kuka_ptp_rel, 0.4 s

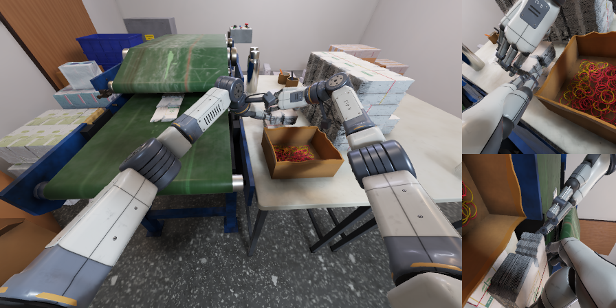R joints 80 26 -37 31 -93 66 65, 699 -237 66, 75 -3 -66, 4 100 0, 96, tips 15 -15 122, 21 108 123, 3 99 126, -13 96 122, -27 95 107. L joints 83 -7 -56 41 62 -69 9, 581 -117 30, -11 -14 -98, -81 58 1, 30, tips 56 -104 74, 27 -144 97, 5 -154 102, -18 -145 97, -40 -123 85. Torso joints 381. Camera 122 -4 376, 72 -3 -69, -5 -100 0

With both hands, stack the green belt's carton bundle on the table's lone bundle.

R: PTP_REL {A1 -4.25, A2 -0.22, A3 1.32, A4 -1.79, A5 1.56, A6 -2.58, A7 -5.19}
R: GRIP(84.3)
L: PTP_REL {A1 0.52, A2 3.72, A3 -9.15, A4 3.48, A5 7.41, A6 3.86, A7 2.40}
L: GRIP(31.2)
